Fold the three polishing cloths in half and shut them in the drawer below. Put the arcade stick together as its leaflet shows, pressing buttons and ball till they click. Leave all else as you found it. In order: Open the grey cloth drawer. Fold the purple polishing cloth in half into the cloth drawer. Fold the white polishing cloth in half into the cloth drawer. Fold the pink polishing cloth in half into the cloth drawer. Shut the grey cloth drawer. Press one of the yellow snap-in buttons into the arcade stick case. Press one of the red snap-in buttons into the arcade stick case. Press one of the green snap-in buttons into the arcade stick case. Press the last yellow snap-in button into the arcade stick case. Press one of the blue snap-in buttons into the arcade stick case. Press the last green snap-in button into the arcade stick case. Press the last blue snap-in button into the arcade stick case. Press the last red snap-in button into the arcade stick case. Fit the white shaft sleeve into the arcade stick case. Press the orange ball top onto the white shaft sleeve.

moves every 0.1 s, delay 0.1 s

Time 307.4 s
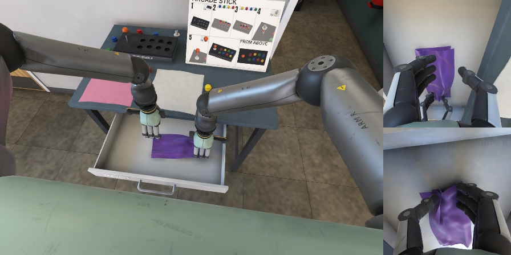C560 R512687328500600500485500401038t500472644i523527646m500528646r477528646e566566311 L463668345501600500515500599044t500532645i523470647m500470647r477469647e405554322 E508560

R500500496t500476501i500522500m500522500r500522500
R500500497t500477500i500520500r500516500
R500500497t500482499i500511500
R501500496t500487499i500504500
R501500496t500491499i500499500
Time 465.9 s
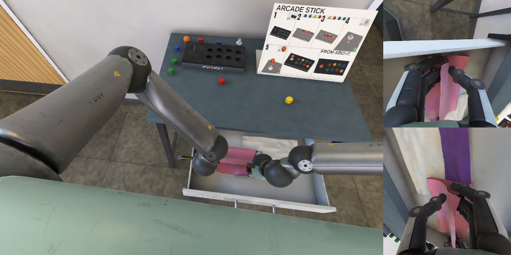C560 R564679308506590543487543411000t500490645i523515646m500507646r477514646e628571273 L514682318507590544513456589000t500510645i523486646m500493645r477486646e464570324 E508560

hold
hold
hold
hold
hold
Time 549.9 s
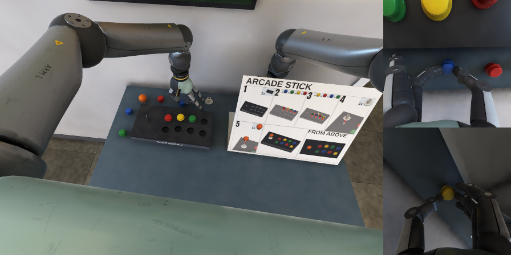C560 R576662371500600501445500417019t500484644i523525647m500520649r477525647e591553306 L490662377500600500403500524019t500520644i523411640m500484646r477411640e443557330 E508560

L499493499r500505503
L500486499
L500480498
L500476498500501500500
L501475497500502500500
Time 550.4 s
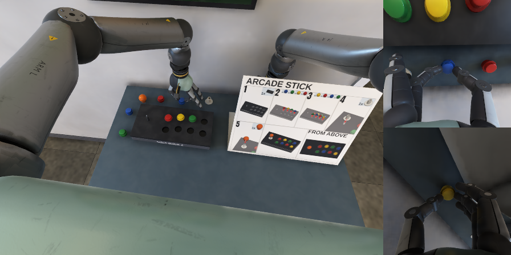C560 R576662371500600500445500417019t500484644i523525647m500520649r477525647e591553306 L490656377500600500403500524018t500520644i523411640m500484646r477416643e441554330 E508560

L503479495500505500500
L507487493500510500500
L510492491499514500500
L512494489500517500500
L512494488500518500500
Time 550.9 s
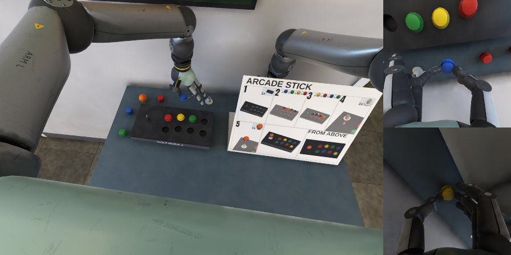C560 R576662371500600500445500417019t500484644i523525647m500520649r477525647e592553306 L494647374500600500409500540018t500520644i523411640m500484646r477416643e441547330 E508560

L511494488500517500500
L512494488500517500500
L512495488500518500500
L511496488500518500500
L509497487500517500500
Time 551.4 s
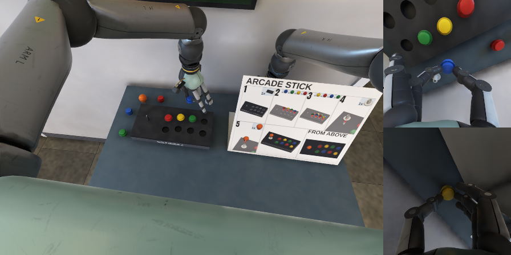C560 R576662371500600501445500417019t500484644i523525647m500520649r477525647e591553306 L500645368500600501425499566018t500520644i523411640m500484646r477416643e443544330 E508560

L508498487500517500500
L507499486500517500500
L508500485499518500500
L507500486500518499500
L507500486500517499500
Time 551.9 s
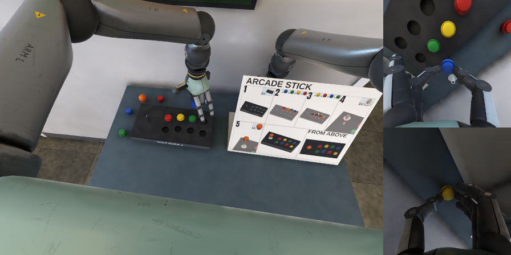C560 R576662371500600501445500417019t500484644i523525647m500520649r477525647e591553306 L505644361500600500454499589018t500520644i523411640m500484646r477416643e445542330 E508560

L506500486500517500500
L507499486500517500500e510493498
L507499486500517500500e509492498
L506499486500516500500e507497499
L507499487500516500500
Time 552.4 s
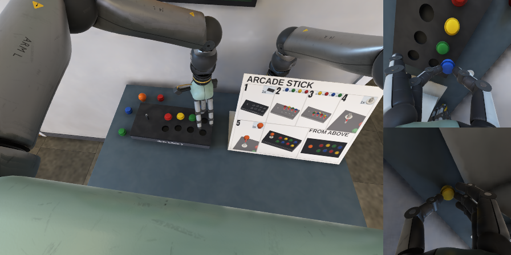C560 R576660371500600501445500417019t500484644i523525647m500520649r477525647e592552306 L509643354500600501482499598018t500520644i523411640m500484646r477416643e447537329 E508560

L505501489499514500500
L504501490499512500500
L504501491500510499500
L504503492501508499500
L502504493500506500500
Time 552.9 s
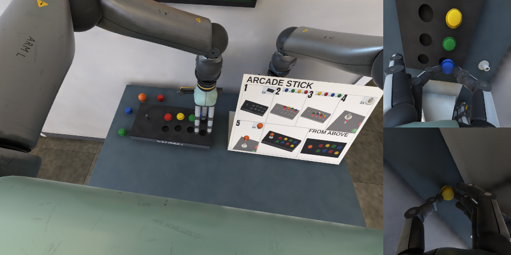C560 R576660371500600501445500417019t500484644i523525647m500520649r477525647e592552306 L512644349500600500508500600018t500520644i523411640m500484646r477416643e449536329 E508560

L501504493500504500500
L501503496500503500500
hold
hold
hold
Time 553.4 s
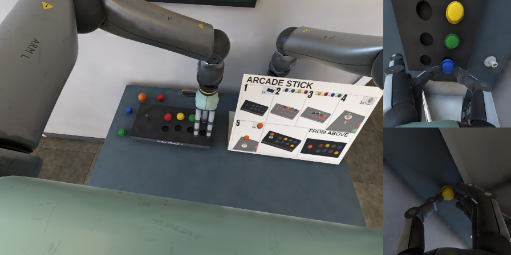C560 R576660371500600501445500417019t500484644i523525647m500520649r477525647e592552306 L513646347500600500515500599018t500520644i523411640m500484646r477416643e451537329 E508560

L499502498
L500504498
L500505499
L500504499
L499503499
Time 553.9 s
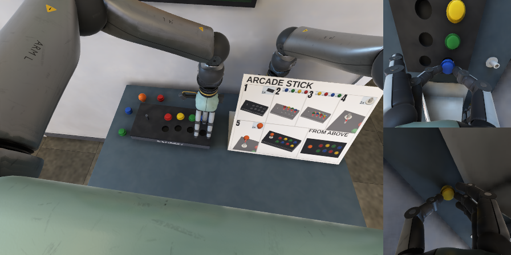C560 R576660371500600501445500417019t500484644i523525647m500520649r477525647e592552306 L514648346500600500515500599018t500520644i523411640m500484646r477416643e451539329 E508560

L499502499
L499502499
L499502499
L499502499
L500502499
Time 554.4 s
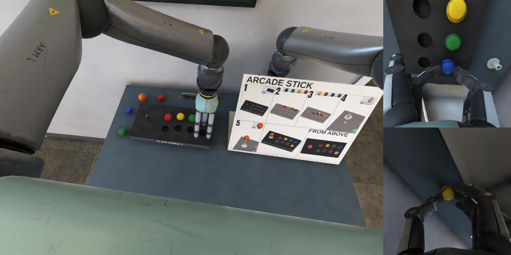C560 R576660371500600501445500417019t500484644i523525647m500520649r477525647e592552306 L514650346500600500515500599018t500520644i523411640m500484646r477416643e452540329 E508560

L500502499
L499503499
L499503499
L499503499
L499503499
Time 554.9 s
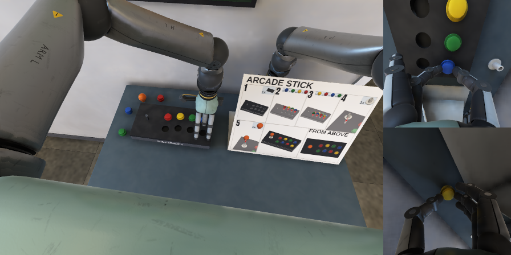C560 R576660371500600501445500417019t500484644i523525647m500520649r477525647e592552306 L514652346500600500515500599018t500520644i523411640m500484646r477416643e452541329 E508560

L499503499
L499503499
L499503499
L499504499
L499505499
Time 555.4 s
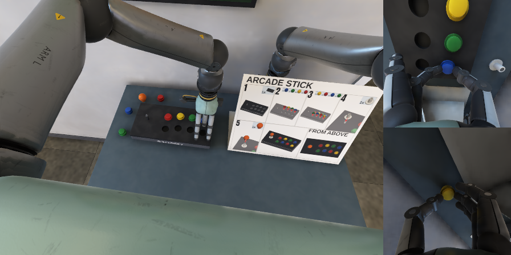C560 R576660371500600501445501417019t500484644i523525647m500520649r477525647e592552306 L514653347500600500515499599018t500520644i523411640m500484646r477416643e452542329 E508560

L498505499
L499505499
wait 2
L499504499
L499502499
L499500499
L499499499
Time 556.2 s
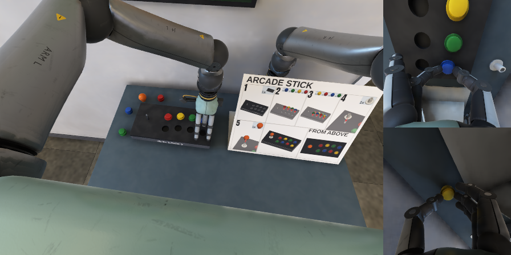C560 R576661371500600500445500417019t500484644i523525647m500520649r477525647e592552306 L514653347500600500515500599018t500520644i523411640m500484646r477416643e452542329 E508560

L499498499
hold
hold
L499498498
Lt500490497m500514495r500501500
L499498499t500497499m500505499
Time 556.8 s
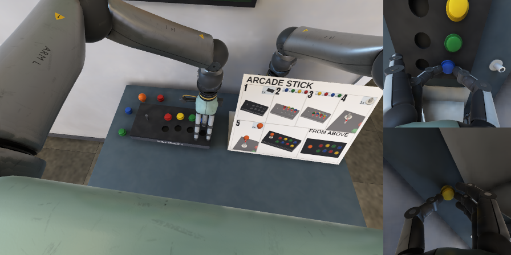C560 R576660371500600501445500417019t500484644i523525647m500520649r477525647e592552306 L514653346500600500515500599019t500520645i523411640m500484646r477417643e452542329 E508560

Lt500500499m500499500r500499500
Lt500501500
Lm500499500
Lt500501500m500499500
Lt500503500m500497500r500501500
Lt500507500i500496497m500492500r500497498
Li500493495r500489492
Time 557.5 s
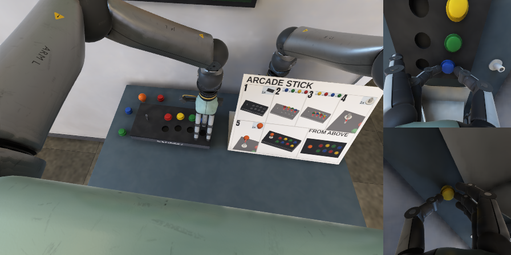C560 R576660371500600501445500417019t500484644i523525647m500520649r477525647e592552306 L514652346500600500515500599025t500524645i523411640m500481646r477416643e452542329 E508560

Lt500503500i500493494
Lt500501500i500493494r500490493
Li500493494r500490492
Li500491492m500499500
Li500492493r500496496
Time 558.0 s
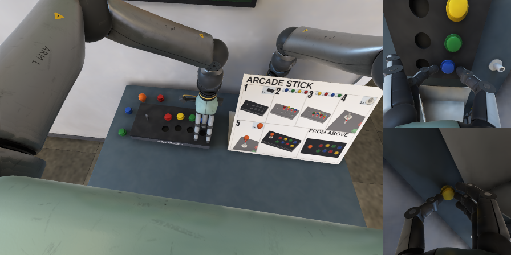C560 R576660371500600501445500417019t500484644i523525647m500520649r477525647e592552306 L514652346500600500515500599036t500528645i523405635m500474647r477402633e452542329 E508560

Li500496496r500496496
R499494499 L499495499i500496496r500497498
R499489498 L499491499
R499484498 L499486499i500498498r500496496
R499482499 L498484498
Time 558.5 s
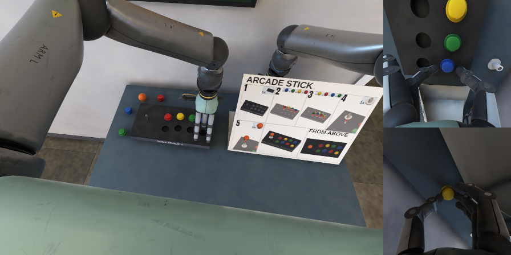C560 R576658371500600500445500417019t500484644i523525647m500521649r477525647e593550306 L514650346500600501515499599037t500528645i523401632m500474647r477400631e451539329 E508560

R497479499 L494483497r500498498
R494479499 L489485496
R487481501 L480490494i500497498
R478486501 L471495492e474493500
R469491503 L464497490i500496496e469493499
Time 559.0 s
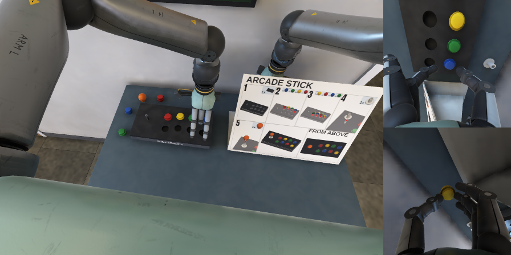C560 R572648372500600501445501417019t500484644i523525647m500521649r477525647e592544306 L507643345500600501515499599037t500528645i523401632m500474647r477397629e442534329 E508560

R463496504 L460497488i500497497e465494497
R460498504 L457496488e461494495
R460497503 L456496487e460495493
R461497504 L457496487e461496491
R461498503 L458497487e461497489
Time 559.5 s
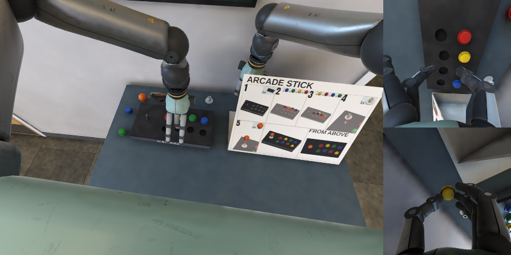C560 R552646375500600501445501417019t500484644i523525647m500521649r477525647e578545311 L485641339501600501515499599037t500528645i523398629m500474647r477397629e420531326 E508560

R461497503 L457498490e461498487
R462497501 L457498493e462498485
R462497497 L456500496e462502483
R462497493500500501500 L457500500e459511481
R463496489 L457501502e459519479
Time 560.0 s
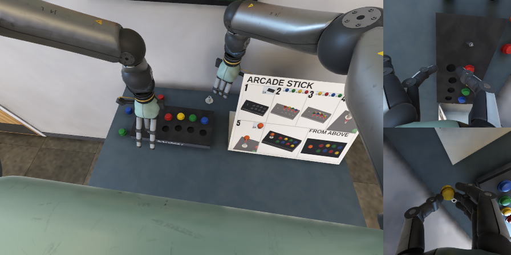C560 R533645376500600501445501417019t500484644i523525647m500521649r477525647e565546313 L464641336501600501515499599037t500528645i523398629m500474647r477397629e403530319 E508560

R464496486 L456502502e462518477
R466496484 L457502503500500500500
R468497482 L458502504
R475498477499500501500 L463504503
R482497472498500503500 L469508502
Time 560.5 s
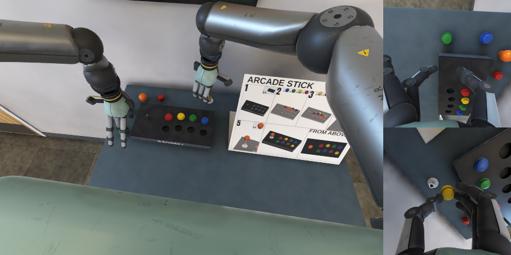C560 R513643369500600501445500417019t500484644i523525647m500521649r477525647e557546313 L439642338501600501515499599037t500528645i523398629m500474647r477397629e382537305 E508560

R490498467498500504500 L480515501
R495498463498500504500 L490520500e498517499
R497498461498500504500 L496523499
R498499462498500504500e524500498 L499522499
R502500465498500503500 L500519499
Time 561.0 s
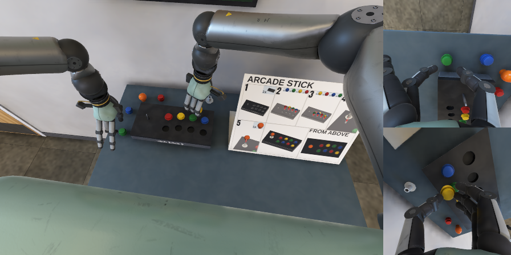C560 R506642351494600498445495417019t500484644i523525647m500521649r477525647e568546313 L429651339500600500515500599037t500528645i523398629m500474647r477397629e377543301 E508560

R507500469 L501517499e504512505
R511500474 L501512499e502514502
R512501478 L501507499e502510502
R510503483 L501503498e501505501
R507505489
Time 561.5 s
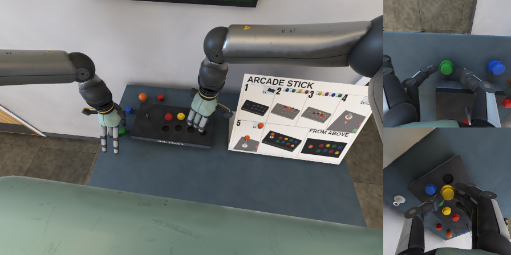C560 R510643335491600496445492417019t500484644i523525647m500521649r477525647e581547310 L429660339500600500515500599037t500528645i523398629m500474647r477397629e378549302 E508560

R504507494499500500500
R501507497
R500504499
hold
hold
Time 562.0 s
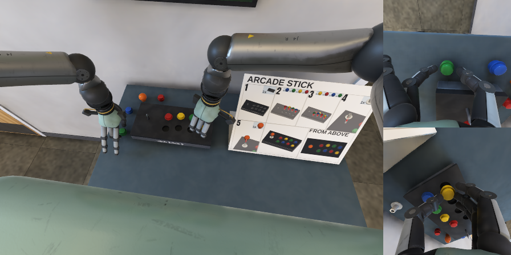C560 R511646333491600495445491417019t500484644i523525647m500521649r477525647e582549310 L429660339500600501515499599037t500528645i523398629m500474647r477397629e378549302 E508560

hold
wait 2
R502499500 L502499500
R503499500 L502498500
hold
hold
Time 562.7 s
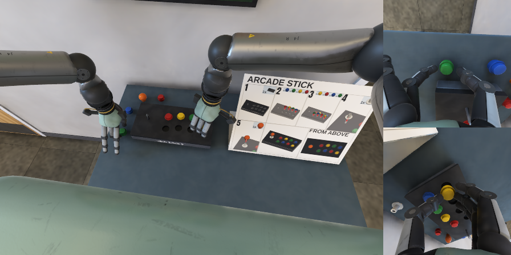C560 R512646333491600495445491417019t500484644i523525647m500521649r477525647e582548310 L429660339500600501515499599037t500528645i523398629m500474647r477397629e378549302 E508560

hold
R499503499 L501500498t500496500m500503500
R499506499 Lt500495500m500505500
R500507499 Lt500495500m500505500
R501505499 Lt500495500m500505500
R501504499 Lt500495500m500505500
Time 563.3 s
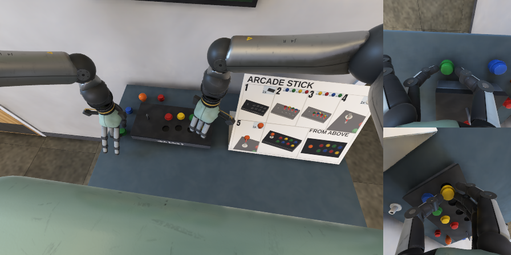C560 R511648333491600495445491417019t500484644i523525647m500521649r477525647e581550310 L429660339500600501515499599029t500524645i523398629m500477647r477397629e378549302 E508560

R501504499 Lt500495500m500505500
R501503499 L501499499t500499500m500501500
R500502499 Lt500495498i500501501m500508497r500502502
R500502499 Li500505504m500509497r500505504
R501502498 Lt500494498i500506505m500509497r500506505
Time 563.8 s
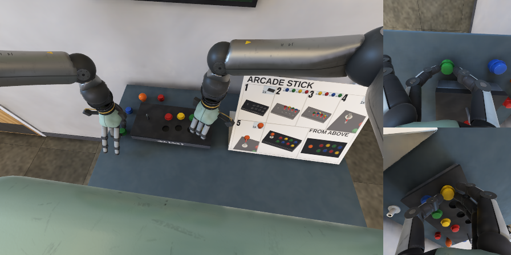C560 R511651334491600495445491417019t500484644i523525647m500521649r477525647e581551310 L429660339500600501515499599023t500521645i523398629m500480647r477397629e378549302 E508560

R501502499 L501499499i500506505r500506505
R501502499 Lt500494498i500505504r500505504
R500502499 Lt500493498i500506504m500509497r500506504
R501502499 Li500506504m500510497r500506504
Lt500492497i500506504m500512496r500506504
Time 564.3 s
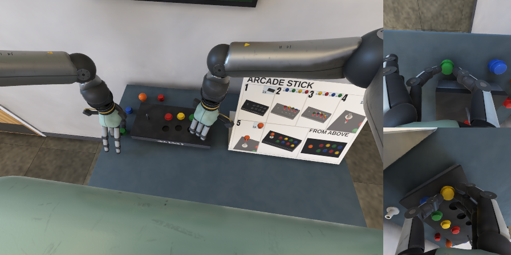C560 R511652333491600495445491417019t500484644i523525647m500521649r477525647e581552310 L429660339500600501515499599020t500520645i523406636m500482646r477406636e378549302 E508560

Lt500491497i500505504m500513496r500506504
Li500506503m500514495r500506503
Lt500490496i500505503m500516494r500505503
L501499499t500489496m500517493r500505503
R500500498 L501495499i500504502m500518493r500504503
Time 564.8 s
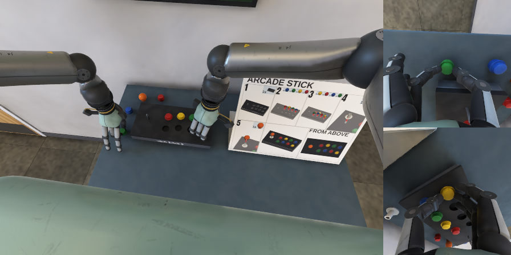C560 R512653334491600495445491417019t500484644i523525647m500521649r477525647e581552310 L429660339500600501515499599019t500519644i523415641m500482646r477415641e378549302 E508560

R500502498 L501491499t500489496i500505502m500519493r500505502
R501503499 L501486499
R501503499 L500483499i500504502r500502501
R501504498 L500481499t500488496r500502501
R501505498t500496501 L501481499
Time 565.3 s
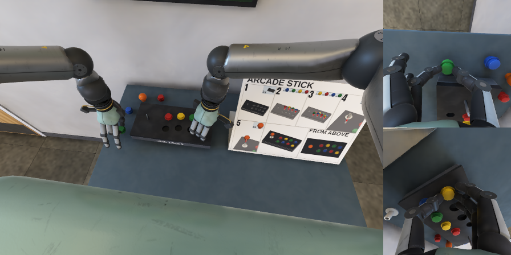C560 R511653334491600495445491417019t500484644i523525647m500521649r477525647e580553311 L429655339500600501515499599018t500519644i523420644m500483646r477421644e377547301 E508560

R501506498t500493502 L501482499
R501507498t500490503 L501482500
R501508499t500490503 L501486500
Rt500494502 L501489500
L501494500
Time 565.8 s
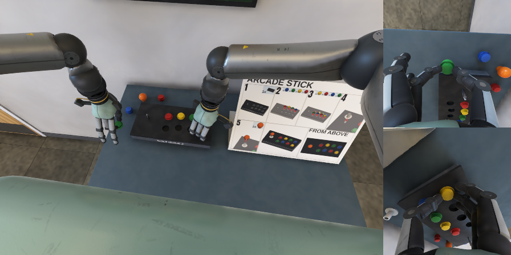C560 R511654334491600496445492417019t500482644i523525647m500519649r477525647e580553311 L429646340500600501515499599018t500519644i523422645m500483646r477422645e375544300 E508560

hold
L501499500
hold
Rt500496502
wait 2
L501500501
hold
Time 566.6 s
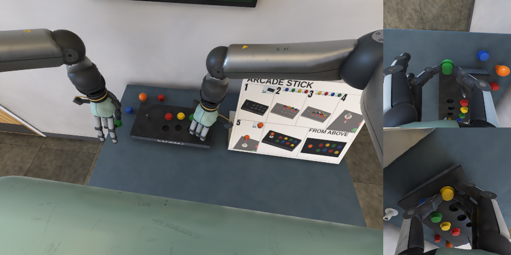C560 R511654334491600496445492417019t500482643i523525647m500519649r477525647e580553311 L429644340500600501515499599018t500519644i523422645m500483646r477422645e375544300 E508560

hold
L500499499
hold
R502507499
R502504499 L501499500
